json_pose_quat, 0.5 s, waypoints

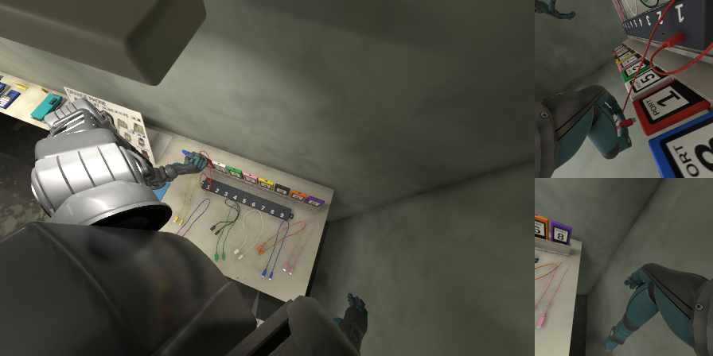R 251 -266 257, -1 0 -100, 100 0 -1, 96, tips 15 -12 123, 21 106 124, 4 106 125, -13 107 122. L 177 520 187, 88 47 -8, -47 88 -6, 1, tips 17 -35 106, 19 -57 108, 6 -44 63, -10 -43 56. Base. Camera 191 42 967, 19 25 -95, 80 -59 0
{"right": {"position": [0.251, -0.266, 0.257], "rotation": [0.004, -0.706, -0.708, 0.005], "gripper": 0.096, "thumb": [0.015, -0.012, 0.123], "index": [0.021, 0.106, 0.124], "middle": [0.004, 0.106, 0.125], "ring": [-0.013, 0.107, 0.122]}, "left": {"position": [0.177, 0.520, 0.187], "rotation": [0.665, -0.200, 0.705, 0.143], "gripper": 0.001, "thumb": [0.017, -0.035, 0.106], "index": [0.019, -0.057, 0.108], "middle": [0.006, -0.044, 0.063], "ring": [-0.010, -0.043, 0.056]}, "base": [0.000, 0.000, 0.000]}

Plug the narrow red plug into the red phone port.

{"right": {"position": [0.251, -0.265, 0.257], "rotation": [0.009, -0.707, -0.708, 0.001]}, "left": {"position": [0.176, 0.519, 0.177], "rotation": [0.664, -0.199, 0.708, 0.136], "gripper": 0.000, "thumb": [0.019, -0.049, 0.098], "index": [0.021, -0.042, 0.099], "ring": [-0.010, -0.042, 0.056]}}
